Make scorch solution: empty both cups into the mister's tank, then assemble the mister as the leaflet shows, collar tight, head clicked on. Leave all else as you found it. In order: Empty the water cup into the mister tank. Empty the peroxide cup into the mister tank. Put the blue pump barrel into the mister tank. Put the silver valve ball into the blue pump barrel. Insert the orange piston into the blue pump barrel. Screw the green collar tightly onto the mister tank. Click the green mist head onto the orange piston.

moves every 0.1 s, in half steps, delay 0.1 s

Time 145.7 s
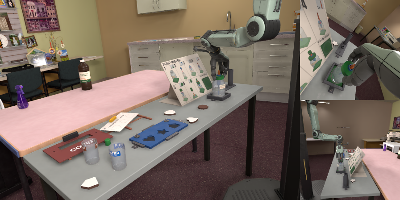C518 R597582592500600501573499568063t519515649i531597650m509597650r487548579e612513489

R500470500
R497454497500496500500t500499500
R494444492500492500500t500502500i500498500m500498500
R485442487500486500500t500506500i500494500m500494500
R475444480500478500500t500509500i500491500m500491500
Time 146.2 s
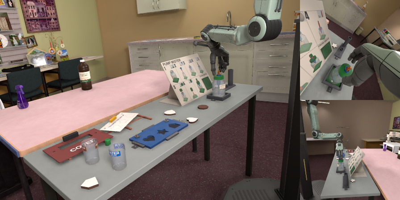C518 R597572591500600501571499570065t520514649i531598650m509598650r487548579e613513487

R465452471500470500500t500511500i500490500m500489500
R454460461499464501500t500511500i500494500m500494500
R450468457497462500500t500503500i500494500m500494500
R447474455500462500500t500502500i500495500
R445478453500462500500i500498499m500498499
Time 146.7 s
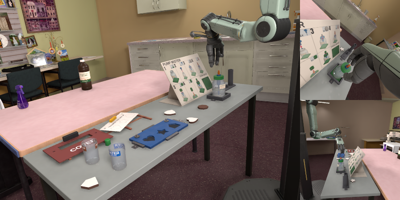C518 R586560582500600501548499588039t520527649i531586650m508586650r487548579e617514479

R444482455499464501500t500510498i500495499m499495498r500500498
R442484453499464501500t500502500i500499500m500499500r500500501
R444486452499462501500t500503499i500498500m500498500r499500500
R442486453499462501500t500497501i500502500m500502501r500500501
R442488453499462501500i500501500
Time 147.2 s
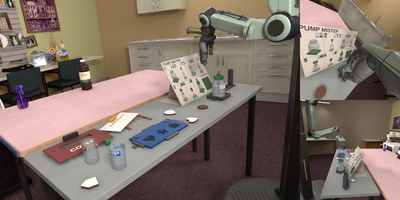C518 R571554570500600502515498599031t520531648i531581650m508581649r486548579e623513472

R442488453499464501500
R442490451499464501500
R442492451499462501500
R441494452499462501500
R441492452499462501500
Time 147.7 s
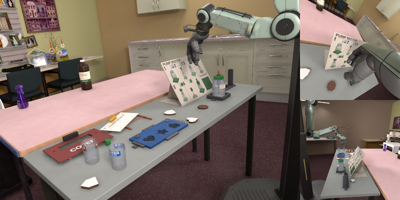C518 R556551558500600501483499599034t520530649i531582650m508583650r487548579e627513470

R442492453499462501500
R442494453497464500500
R441494452497464500500
R441496452497462503500
R441496452497462503500
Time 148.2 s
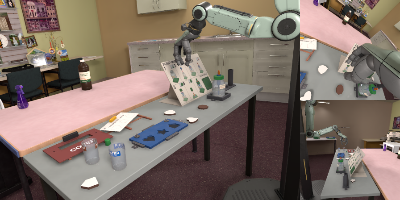C518 R541549544500600501450499586034t520530649i531582650m508583650r487548579e627513472

R441496452499462501500
R441498452499464501500
R441498452499464501500
R441498452499462501500
R441498452499462501500
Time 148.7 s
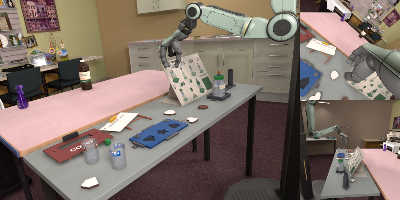C518 R523548530499600501420499560034t520530649i531582650m508583650r487548579e623513476

R441498452497464500500
R441498452499464499500
R441500452500462500500
R441500452499462501500
R441500452499464501500
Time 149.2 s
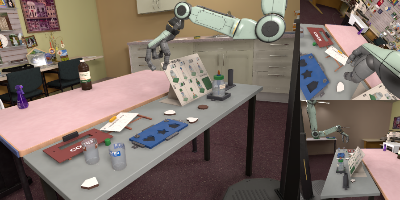C518 R508547518500600501405500532034t520530649i531582650m508583650r487548579e614514481

R441500452499464501500
R441500455497462500500
R440500453497462500500
R441500452499464501500
R442502451499464501500
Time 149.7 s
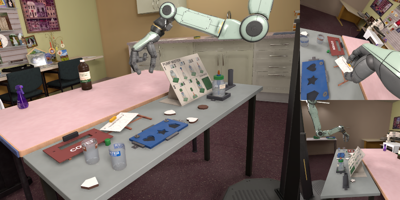C518 R490547503500600500400500493034t520530649i531582650m508583650r487548579e599512485

R442502453499464501500
R441502452500464500500
R441504452499462499500
R441504452497462500500
R442502453499464501500
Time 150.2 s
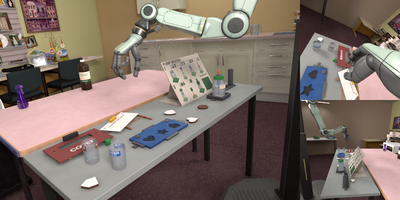C518 R474548490500600500409500458034t520530649i531582650m508583650r487548579e582507488

R441502452499464501500
R442502453499464501500
R444504452499464501500
R444506455500466500500
R450506460500468500500
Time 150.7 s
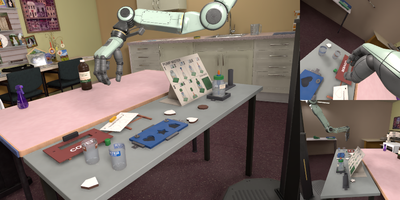C518 R458549476500600500429500429034t520530649i531582650m508583650r487548579e561497488

R456504465499472501500
R469502475499480501500
R482500484500488503500
R493500493
hold
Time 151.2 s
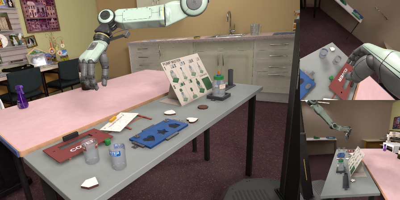C518 R448550468500600500447500415034t520530649i531582650m508583650r487548579e545484487

R500500500500500500500
R500500500
hold
R500504500
R501514501e499514501
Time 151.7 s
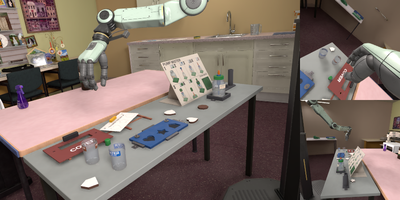C518 R448550468500600500448500415034t520530649i531582650m508583650r487548579e544484487

R501526501e500528500
R500536500e500536500
R499542499e497536500
R500546500e497538500
R500544500e499538501
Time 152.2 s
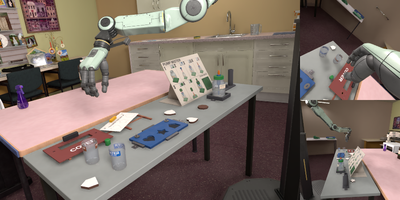C518 R448558468500600500448500415034t520530649i531582650m508583650r487548579e544490487

R500540500e499538501
R500536500e500538500
R500536500e500538500
R500536500e500538500
R500536500e500538500
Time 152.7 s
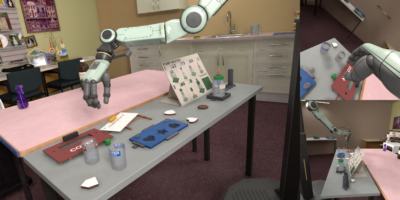C518 R448570468500600500448500415034t520530649i531582650m508583650r487548579e544501487

R500536500e500538500
R500538500e499538501
R500538500e500538500
R500534500e500538500
R500536500e500538500
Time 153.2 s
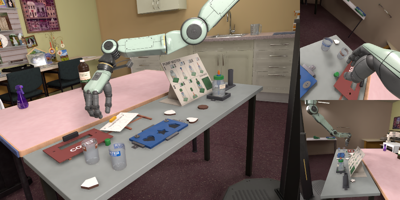C518 R448580468500600500448500415034t520530649i531582650m508583650r487548579e544511487

R500538500e499538501
R500538500e500538500
R500536500e500538500
R500536500e500538500
R500538500e500538500
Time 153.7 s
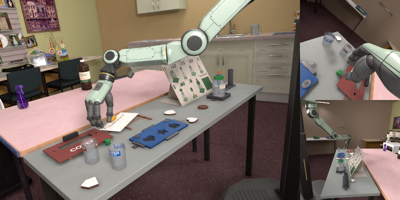C518 R448591468500600500448500415034t520530649i531582650m508583650r487548579e544522487

R500538500e500538500
R500532500e500540500
R500524500e501540501
R501514501e501526501
hold
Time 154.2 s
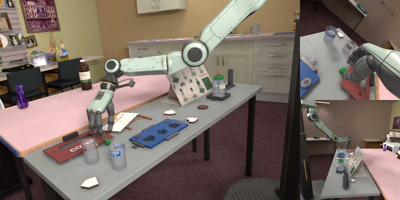C518 R448600468500600500448500415034t520530649i531582650m508583650r487548579e544533487

hold
hold
hold
R500510497
R503520497
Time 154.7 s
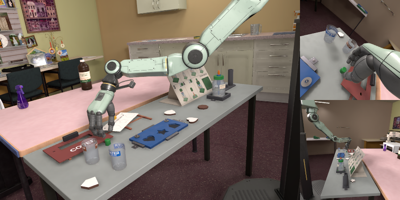C518 R448600468500600500448500415034t520530649i531582650m508583650r487548579e544534487

R503528497
R503534497
R503532497
R501528499
R500518500500500500500
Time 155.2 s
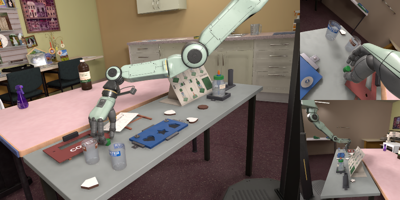C518 R448608467500600500448500415034t520530649i531582650m508583650r487548579e544533487

R500510500
R499506501
hold
R500500500
Rt500502500i500499500m500498500
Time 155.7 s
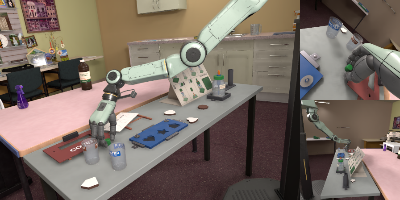C518 R448611467500600500448500415034t520530649i531582650m508583650r487548579e542532487

Rt500506500i500496500m500495500
Ri500496500
Rt500505500i500496500m500495500
Rt500504500i500496500m500495500
Rt500504500i500496500m500495500
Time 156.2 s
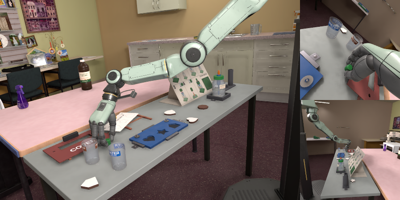C518 R448611467500600500448500415024t520535649i531579650m508578650r487548579e543532487

Rt500504500i500496500m500495500
Rt499500500i500495500m500500499
Ri500495500m500501500
Rt500506498i500499499m500497499
Rt502515496i499497498m500493498r500500497
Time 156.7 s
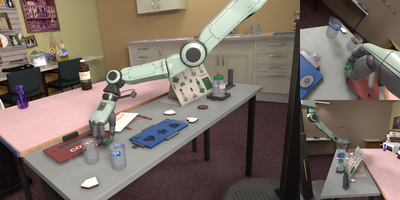C518 R448611467500600500448500415018t520537649i531573650m508574650r487548579e543532487

Rr500500496
Rt502514496i499494498m500493497
Rt501514496r500500497
Ri499493498m499492497r500500497
Rt501515496r500500497
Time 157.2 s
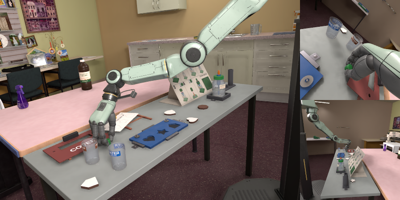C518 R448611467500600500448500415015t520540648i531574650m508573650r487548575e543532487

Rr500501497
Rm500492497r500501497
R504490504
R509480508500504500500r500501497
R519474517500508500500
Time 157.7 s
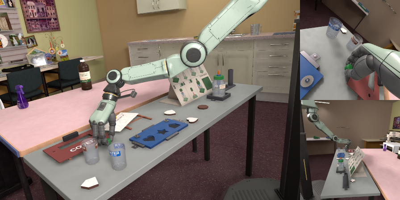C518 R449610467500600500448500415014t520540649i531574650m508573650r487549570e543532487

R531470525500510500500
R538470532500514500500t501518494i498491497m500490496r500502499
R547472540500518500500t501520493
R556472545499518499500
R563472552499520499500
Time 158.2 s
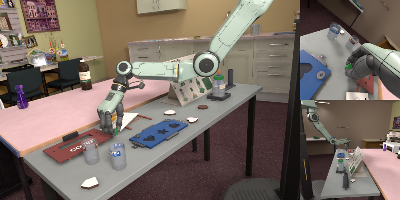C518 R457602475499600500438500422014t520540649i531574650m509573650r487552568e558545489

R570472560501524499500m499489495
R577472564501526499500
R580474567499526499500
R581474568500528497500
R581474568501528499500
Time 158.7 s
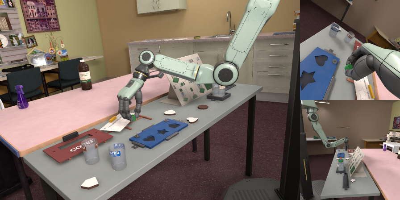C518 R475595489499600500424499436014t520540648i531574650m508573650r487552568e579556491

R580476570501526499500
R581476568500526497500
R581476568500528497500
R580476570501528499500
R580476570501528499500
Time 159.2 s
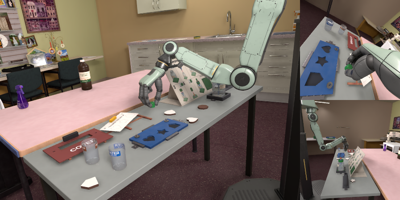C518 R500587509499600500408499460014t520540648i531574650m508573650r487552568e597561490

R583476569501528499500
R583478569500526497500
R580478570500526497500
R580478570501528499500
R581478571501528499500
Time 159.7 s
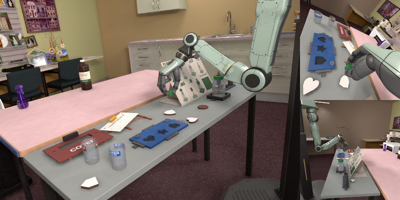C518 R522580528498600500401498485014t520540648i531574650m508573650r487552568e609563487

R583478569501526499500
R581478571501528499500
R581478571500528497500
R580480570500526497500
R581480571501526499500
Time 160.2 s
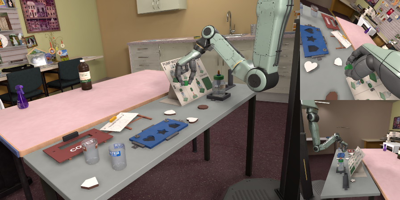C518 R545574547498600500401498511014t520540648i531574650m508573650r487552568e613563486

R581478571501528499500
R581478571500528497500
R583480572500528497500
R583480572501528499500
R583480572501528499500
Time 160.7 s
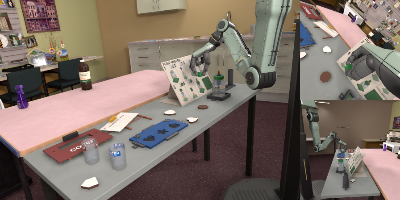C518 R567568566498600500407498536014t520540648i531574650m508573650r487552568e614563492

R583482572500528497500
R583486572500528497500
R577490567503526497500
R567496558501522499500
R552504544501516499500
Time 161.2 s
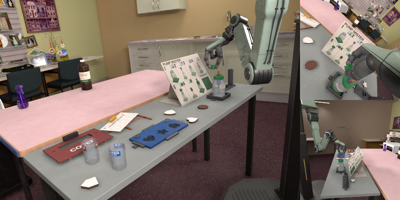C518 R588564583498600500418498557014t520540648i531574650m508573650r487552568e617561503

R533510530501510499500
R518512516501506499500
R506510505
hold
R500502500
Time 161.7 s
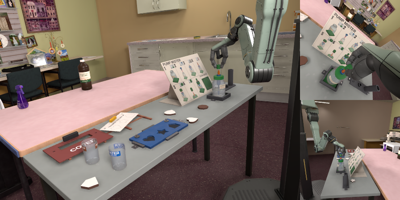C518 R598566591498600501425498566014t520540648i531574650m508573650r487552568e619560506

hold
hold
R500500500500504500500t501518494
R499500499500518500500
R499500499500534500500
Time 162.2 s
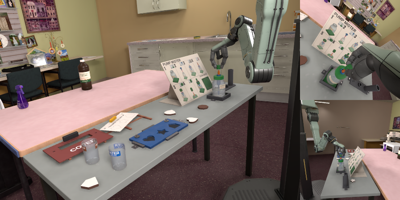C518 R598566591498600501426498567014t520540648i531574650m508573650r487552568e619560505

R499500499500554500500
R499500499500568500500
R499502499501574499500
R500502500501576499500
R499500499500574500500
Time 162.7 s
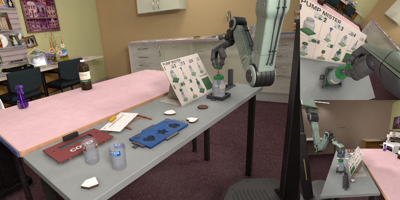C518 R598567591499600501469499595014t520540649i530574650m508573650r487552568e616562495

R499500499500572500500
R500502500501560499500
R499500501501544499500
R499500501499524499500
R500500500499508499500
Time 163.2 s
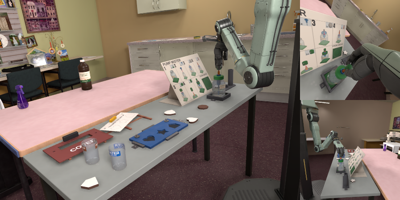C518 R598567591500600502529498596014t520540649i530574650m508573650r487552568e612563494

hold
hold
R499504499
R499508499
R500510500
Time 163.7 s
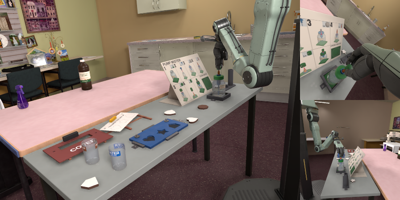C518 R598567591501600502532498595014t520540649i530574650m508573650r487552568e612562495

R500510500
R501510499
R500510500
hold
R500502500
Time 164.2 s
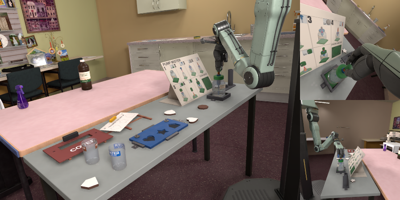C518 R598570591501600501532498595014t520540649i530574650m508573650r487552568e612563493

hold
hold
hold
R500504500t501528489i498486495m499484492r500499500
R500510500t502535485i498483494m499481491
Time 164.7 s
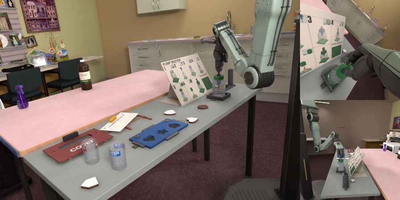C518 R598570591501600502532498595014t520540649i530574649m508573650r487552568e612563493

R500514500t503536484m499481490
R499518499
R499524499m498480490
R499528499
R499532499t504536484i496483494m498481492
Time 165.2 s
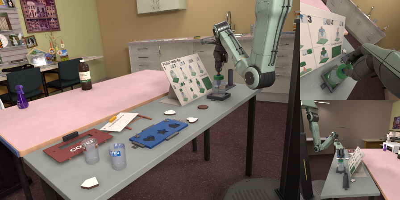C518 R598571591500600503532497595013t520541648i532573649m509573649r487551568e613563492

R500532497
R500532497
hold
R499532499
hold
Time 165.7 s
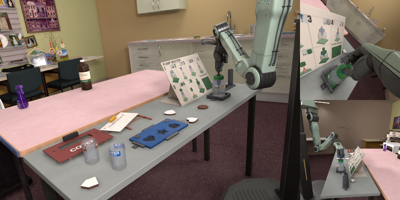C518 R598571591500600504532497595013t520541648i531573649m509573649r487551568e613563491

hold
R499520499t503528489i497487495m499486494
R499510499t501510497i499495498m499495498
R500510500t500499500i501500500m500499500
R501510499i500501500m500501500
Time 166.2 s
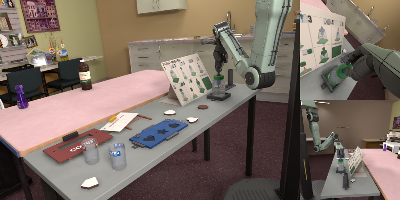C518 R598571591501600502532497595014t520541648i531574649m509573649r487551568e613563492

hold
Rt500500499i499501500m500501500
Rt500498500i500503500m500503500
Rt500493500i500508500m500507500r500499503
Rt500489500i500511500m500511500r500498507
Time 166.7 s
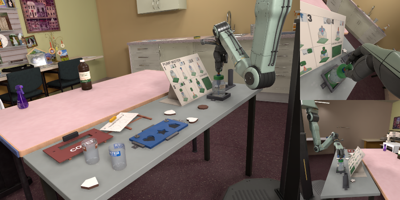C518 R598571591501600502532498595019t520538648i531576649m509575649r487551568e613563492

Rt500492500i499507500m500507500r500497508
Ri499501501m500503501r500499507
R500494500t500497501i500501501m500502501r500500505
R499480501t500494500i500504500m500505500r500500503
R499464499t500492501i500508500m500508500r500500502
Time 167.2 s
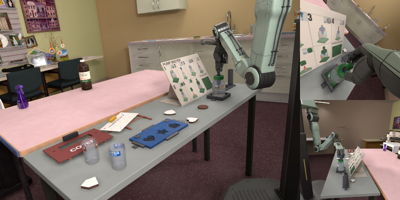C518 R598572591501600502532498595038t520528648i531585650m509585650r487549578e613563492

R501446493501500501500t500491500i500509500m500509500
R502432489503498500500
R503426484506498500500
R503428481506500500500
R503442481506500500500t500499500
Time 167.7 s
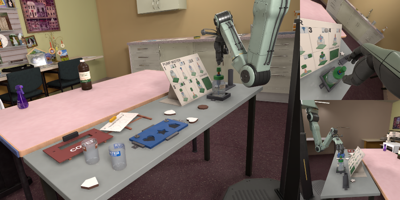C518 R598556589500600505531495595058t520517649i531595650m509595650r487549580e611562498

R501460487
R501482493
hold
hold
hold
